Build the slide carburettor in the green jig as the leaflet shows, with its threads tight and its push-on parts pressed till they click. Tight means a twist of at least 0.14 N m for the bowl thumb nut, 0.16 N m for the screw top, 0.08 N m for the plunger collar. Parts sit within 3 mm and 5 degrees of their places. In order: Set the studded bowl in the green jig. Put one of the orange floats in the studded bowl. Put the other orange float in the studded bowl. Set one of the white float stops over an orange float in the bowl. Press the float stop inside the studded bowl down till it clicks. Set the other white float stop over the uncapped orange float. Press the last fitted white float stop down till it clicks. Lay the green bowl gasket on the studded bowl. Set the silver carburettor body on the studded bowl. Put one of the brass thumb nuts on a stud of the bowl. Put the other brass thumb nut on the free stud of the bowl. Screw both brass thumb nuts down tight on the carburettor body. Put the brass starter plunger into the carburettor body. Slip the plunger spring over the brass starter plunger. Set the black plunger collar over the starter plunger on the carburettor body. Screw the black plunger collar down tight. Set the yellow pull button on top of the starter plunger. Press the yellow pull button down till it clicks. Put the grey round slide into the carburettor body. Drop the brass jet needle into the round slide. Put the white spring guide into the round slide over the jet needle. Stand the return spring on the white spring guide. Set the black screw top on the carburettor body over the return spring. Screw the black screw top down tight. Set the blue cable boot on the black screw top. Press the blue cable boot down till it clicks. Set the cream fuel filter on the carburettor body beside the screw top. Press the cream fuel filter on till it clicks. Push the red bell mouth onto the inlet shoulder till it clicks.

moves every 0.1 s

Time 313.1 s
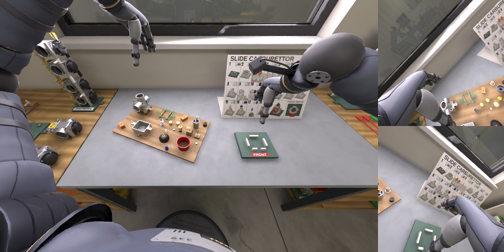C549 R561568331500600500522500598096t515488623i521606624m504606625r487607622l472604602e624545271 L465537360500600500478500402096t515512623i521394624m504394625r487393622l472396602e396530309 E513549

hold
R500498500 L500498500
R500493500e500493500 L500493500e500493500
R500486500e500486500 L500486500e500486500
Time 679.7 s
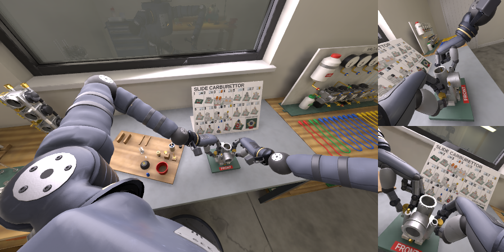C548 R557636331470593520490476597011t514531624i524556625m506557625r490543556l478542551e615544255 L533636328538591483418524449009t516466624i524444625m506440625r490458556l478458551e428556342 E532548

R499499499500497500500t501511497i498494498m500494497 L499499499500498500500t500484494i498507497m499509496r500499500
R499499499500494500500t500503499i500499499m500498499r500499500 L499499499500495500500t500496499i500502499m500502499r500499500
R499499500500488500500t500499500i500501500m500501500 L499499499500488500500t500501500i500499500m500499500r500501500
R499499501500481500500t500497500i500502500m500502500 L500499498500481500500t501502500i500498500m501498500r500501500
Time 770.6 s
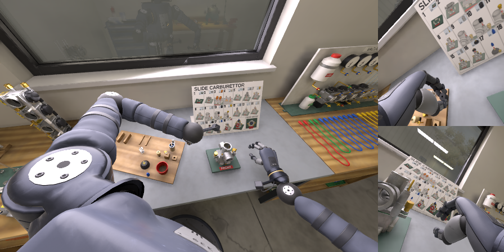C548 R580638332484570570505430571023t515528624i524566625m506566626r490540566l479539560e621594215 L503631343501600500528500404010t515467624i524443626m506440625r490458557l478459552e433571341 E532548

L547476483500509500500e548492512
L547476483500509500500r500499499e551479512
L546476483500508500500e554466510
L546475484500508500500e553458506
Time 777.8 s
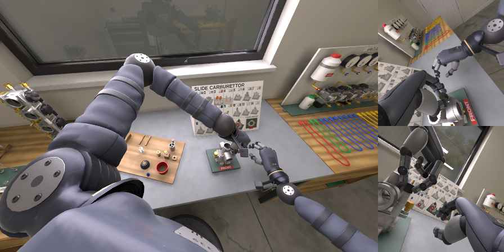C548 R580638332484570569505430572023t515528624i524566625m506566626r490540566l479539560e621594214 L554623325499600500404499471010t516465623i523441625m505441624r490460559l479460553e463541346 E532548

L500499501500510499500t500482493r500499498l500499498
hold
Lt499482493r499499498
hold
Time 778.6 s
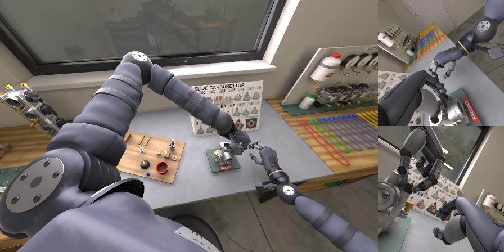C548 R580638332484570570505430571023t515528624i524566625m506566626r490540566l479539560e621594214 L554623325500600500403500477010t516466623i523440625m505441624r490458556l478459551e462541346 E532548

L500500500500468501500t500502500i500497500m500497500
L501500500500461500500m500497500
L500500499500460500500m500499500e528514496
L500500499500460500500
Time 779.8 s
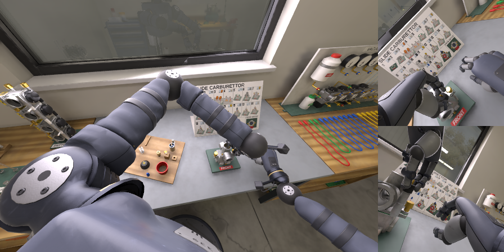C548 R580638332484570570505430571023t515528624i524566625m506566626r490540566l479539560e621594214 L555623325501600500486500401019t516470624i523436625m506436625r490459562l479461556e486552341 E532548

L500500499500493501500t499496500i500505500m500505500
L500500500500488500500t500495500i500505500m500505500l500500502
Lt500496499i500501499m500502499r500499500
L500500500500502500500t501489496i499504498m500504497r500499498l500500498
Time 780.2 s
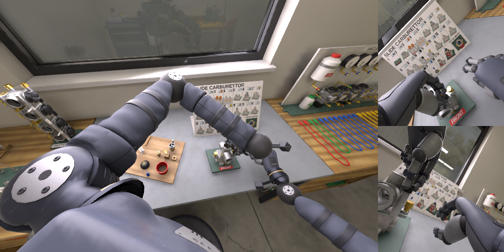C548 R580638332484570570505430571023t515528624i524566625m506566626r490540566l479539560e621594214 L554623325500600500497500400014t515468625i524440626m506439626r490460566l479461560e487553340 E532548

L500500500500520500500t502481493i499507497m499508496r500500497l501500497
L500500500500536500500t503480493i499509497m499509496r500500497e473486510
L499499501500544500500t502481493r500500497l501499497
L499499501500545500500m500509496r500500497e462486510
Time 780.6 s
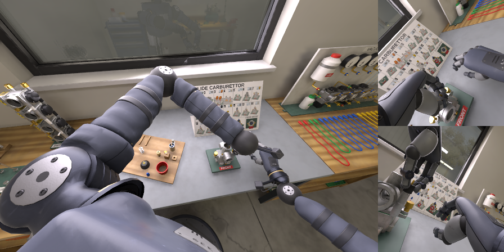C548 R580638332484570570505430571023t515528624i524566625m506566626r490540566l479539560e621594215 L554624325499600500455500411010t515465624i524441625m506440625r490460563l479461556e478549344 E532548

L500499501500545499500r500500497l500500498
L500499500500546499500r500500497l500500498e463487506
L500499500500546500500
L500499500499542500500r500499497l500499498
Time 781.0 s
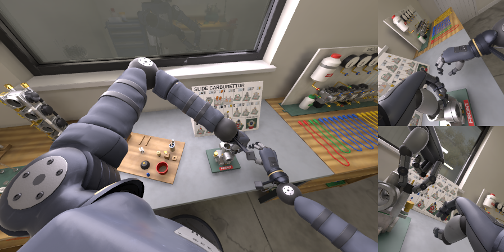C548 R580638332484570570505430571023t515528624i524566625m506566626r490540566l479539560e621594214 L554624325499600501409500458010t515465624i524440625m506440624r490460559l479460554e465544346 E532548

L501499501499526499500e492485499
L501499501500510499500
Li498509497r500499498l500499499
hold
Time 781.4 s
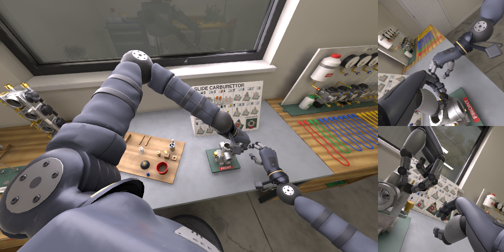C548 R580638332484570570505430571023t515528624i524566625m506566626r490540566l479539560e621594215 L554624325500600500402500480010t515465624i524440625m506440624r490459557l479459552e462540346 E532548

Lt501486496i498507498m500506498r500499499
L500499500500497500500t500495498i499502499m500502499r500500501
L500500500500492500500t500501500i500499500m500499500r500501501l500501501
L500500500500480500500t500502500i501498500m500498500
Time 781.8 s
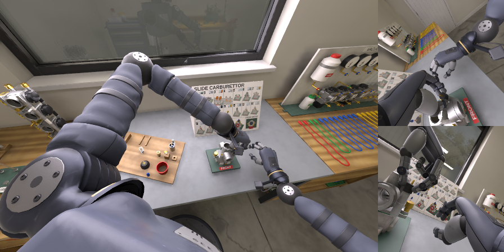C548 R580638332484570570505430571023t515528624i524566625m506566626r490540566l479539560e621594215 L554624325500600500404500472013t515467624i524439625m506439625r490459557l478459552e462541346 E532548

L500500499500467500500t501502500i500497500m500497500
L501500499500461500500i500498500e521515499
L501500499500460500500i500498500m500499500
L501500500500460500500i500499500e533509494
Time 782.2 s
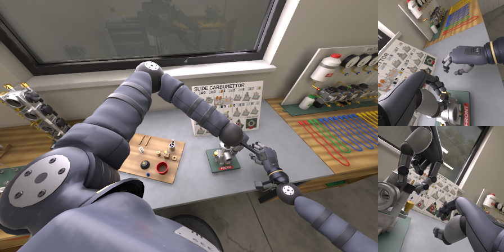C548 R580638332484570570505430571023t515528624i524566625m506566626r490540566l479539560e621594214 L554624325500600499434500425017t515469624i524437625m506437625r490459557l478460552e470548345 E532548

L500500499500460500500i500501500
L500500500500460501500i500501500
L500500499500463501500e532511490
L500500499501477501500t500501500i500499500m500499500r500500502l501500502
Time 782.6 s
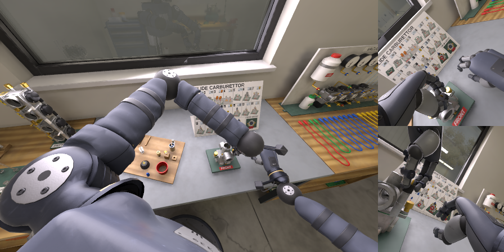C548 R580638332484570570505430571023t515528624i524566625m506566626r490540566l479539560e621594214 L554623325501600500482500402017t515469624i524438625m506437625r490459557l478460552e483552342 E532548

L500501499501491501500
hold
Lt500501500i500499500r500502503l500500503
L500500500500499500500t500497501i499503501m500503501r500501507l500501505
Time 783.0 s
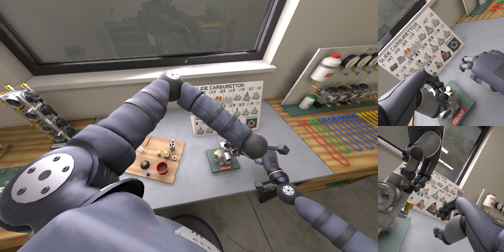C548 R580638332484570570505430571023t515528624i524566625m506566626r490540566l479539560e621594214 L554624325500600500486500401019t515470624i524436625m506436625r491460561l479460556e486553341 E532548

L501500500500493500500m500504501
L500500500500488500500t500496500i500505500m500504500
L500500500i500501499m500501499
L500500500500502500500t501490497i499504498m500503498r499499498l500500499
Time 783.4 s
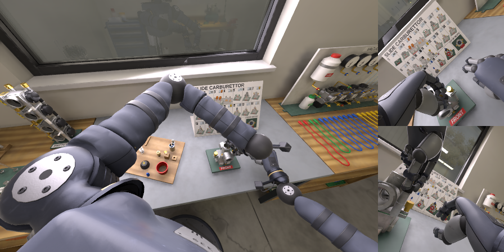C548 R580638332484570570505430571023t515528624i524566625m506566626r490540566l479539560e620594215 L554624325500600500497500400014t515468625i524440626m506439625r491460566l479461559e488554340 E532548

L500500500499520500500t502482493i498507497m500507496r500500497l500500497e486489506
L499499501500536500500t503480492i498510497m500509496l501500497
L499499501500544500500t502481493i499511497r500500497
L500499500500545499500r500500497l501499498e462487510
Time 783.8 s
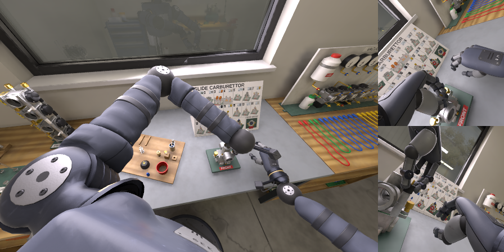C548 R580638332484570570505430571023t515528624i524566625m506566626r490540566l479539560e621594215 L555624325499600500448500415010t517465624i524440625m506441624r490460562l479460556e478550344 E532548

L500499501500545499500l500500498
L500499500500546500500r500500497l500500498
L500499500499546500500l500500498e470486503
L500499500499542500500
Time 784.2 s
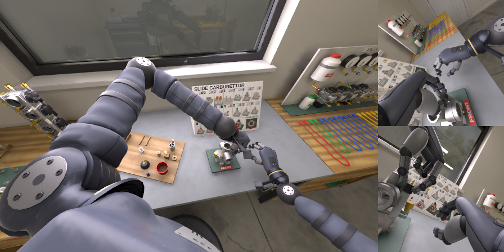C548 R580638332484570570505430571023t515528624i524566625m506566626r490540566l479539560e621594214 L554624325499600500409499458010t517465624i525441625m506441624r490460560l479460554e464545346 E532548

L500499500500526499500t500481493r500499498l500499498e492484499
L501499500500510499500
hold
Lr499499499l500499499
L500499500t500486495i498507497m499506497
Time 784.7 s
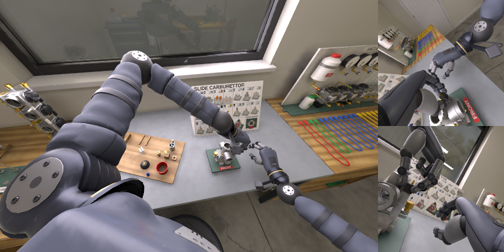C548 R580638332484570570505430571023t515528624i524566625m506566626r490540566l479539560e621594214 L554624325500600500402500480010t516465624i525441625m506441624r490459558l478459552e462540346 E532548

L500499500500497500500t500495498i499502499m500502499r500500499
L500499500500492500500t500501500i500499500m500499500r501501501l500501501
L500500500500480500500t500502500i500498500m501497500
L500500500500467500500t500502500i500497500m500496500
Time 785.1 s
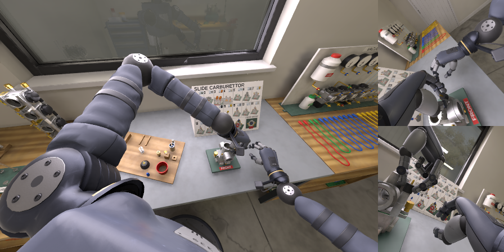C548 R580638332484570570505430571023t515528624i524566625m506566626r490540566l479539560e621594214 L554624325500600500406500467014t516468624i525439625m506439625r491460558l478459552e462543346 E532548

L501500500500461500500t500502500i500497500e521514499
L501500499500460500500
L501500499500460501500e534510494
L500500499500460501500i500499500
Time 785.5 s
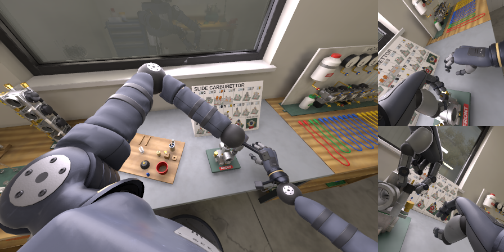C548 R580638332484570570505430571023t515528624i524566625m506566626r490540566l479539560e621594215 L555623325501600499439500421018t516470624i525436625m506436624r491460558l478459552e473549345 E532548

L500500499500460501500t500501500r499500503l501501503e535508491
L500501499500463501500
L500500499501476501500r499500503l501501503
Li499500500m500499501r500499503l500500503
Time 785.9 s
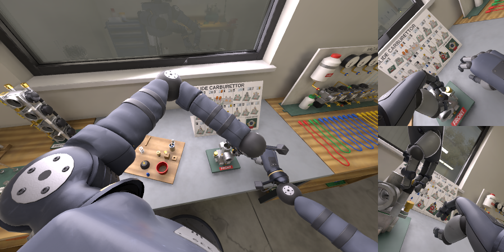C548 R580638332484570570505430571023t515528624i524566625m506566626r490540566l479539560e620594215 L555624325500600500484500401020t516471624i525436625m506436624r490460561l479460555e485553342 E532548

Lt499501500r500499503l500500503
Lr500499503
L500500500500499500500t499497500i500504500m500504500r500500503l500500503
L501500500500494500500t500496500i500505500m500505500r500501502
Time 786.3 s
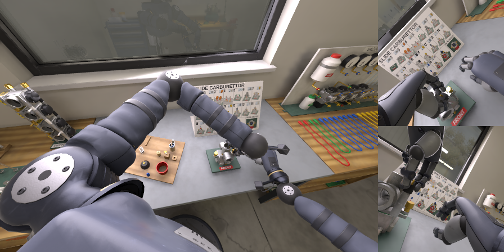C548 R580638332484570570505430571023t515528624i524566625m506566626r490540566l479539560e621594214 L555624325500600500486500401020t515471624i524436625m506436625r490459565l479461558e486553341 E532548

L501500499500489500500i500505500m500505500
L500500499500493500500t500496500i500503500m500503500
L500501500500503500500t501495498i499502499m500503498r500500499l501500499
L500501500500521500500t501488497i499505498m500506497r500500497l501500497
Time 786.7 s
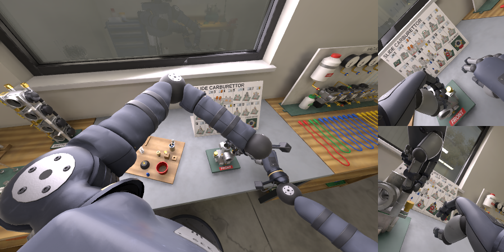C548 R580638332484570570505430571023t515528624i524566625m506566626r490540566l479539560e620594214 L555624325500600500493500400012t515467624i524441625m506439626r490460566l479461560e487554341 E532548

L499500500500536500500t502484494i499507497m499509496e473486510
L499500500500544500500t501488496i499505498m500507497r500500497
L499500500499545500500t500486496i499506498m500508497r500500497l500500498
L499499500499545500500t500485495i499507498m500508497l500500498e461488508
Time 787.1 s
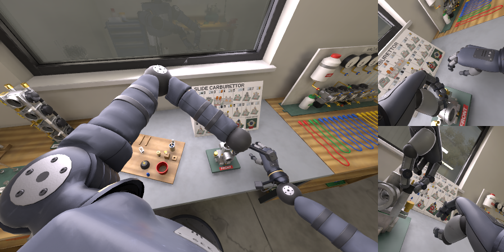C548 R580638332484570570505430571023t515528624i524566625m506566626r490540566l479539560e621594215 L555624325499600500439500421010t516466624i523441625m506440625r490460562l479460557e474549345 E532548

L499500500500545499500t500482494i499509497m499509496r500500497l500500498
L500500500500546499500t500481493m499510496r500500497l501499498e471483503
L500500501499543500500l501499498
L500499501500526500500t500482493r500499497l500499498
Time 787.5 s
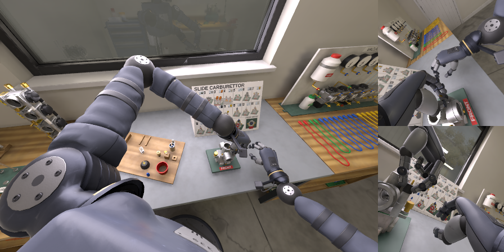C548 R580638332484570570505430571023t515528624i524566625m506566626r490540566l479539560e621594214 L555624325499600500406500467010t516466624i524442625m506440625r490460559l479460554e463542346 E532548

L500499501500509499500
Lt500485495i498507498m500508497l500500498
Lt499488496i498505498m500507497r499499499l500499498
hold
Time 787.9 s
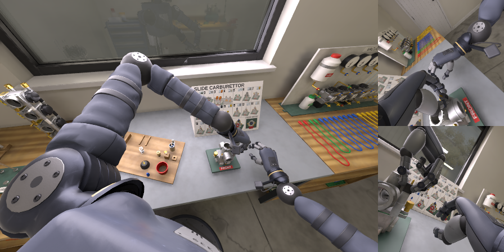C548 R580638332484570570505430571023t515528624i524566625m506566626r490540566l479539560e621594214 L554624325500600500402500482010t516466624i523442625m506440625r490459557l478459551e462541346 E532548

Lr500498499
L500500500500499500500t500494498i500503499m500504498r500499500
L500500500500496500500t500499500i501500500m500500501r500501500l500501501
L500501500500486500500t500501500i500498500m500498500
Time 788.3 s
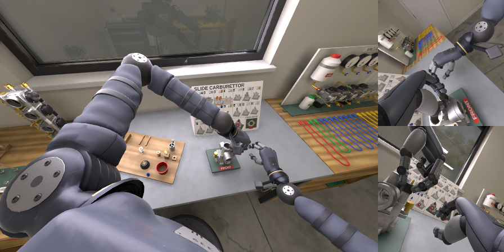C548 R580638332484570570505430571023t515528624i524566625m506566626r490540566l479539560e621594214 L554624325500600500403500477012t516468624i524441625m506439626r490459556l478459551e462542346 E532548

L500501500500473500500t500502500i500497500m500497500e510512500
L500500499500464500500t500503499i500496500m500496499
L501499499500461500500t500503500
L500500499500460500500e529512496
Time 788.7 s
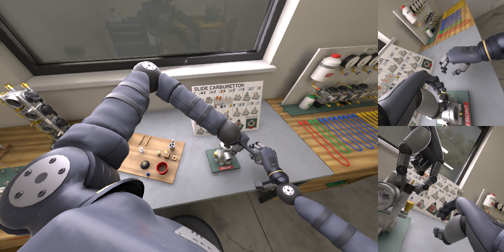C548 R580638332484570570505430571023t515528624i524566625m506566626r490540566l479539560e621594214 L555624325500600500422500437018t515470624i524437625m506436625r490459557l478459552e468548346 E532548

L500501499500460500500i500498500r500500503l501500502
L500500500500460501500r500501504l501502503e535509492
L501500499500460501500r500500507l501501505
L501500499500469501500r500500505
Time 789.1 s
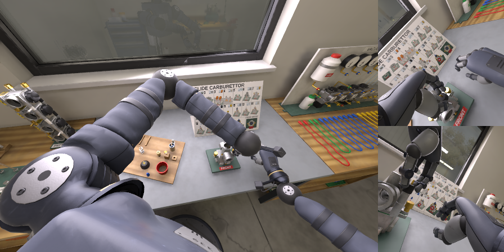C548 R580638332484570570505430571023t515528624i524566625m506566626r490540566l479539560e621594214 L555624325500600500476500403021t515471624i524436625m506435625r490460562l479461556e481552343 E532548

L500501499500484501500r500500504l500500503
hold
Lr500500502l500500502
hold
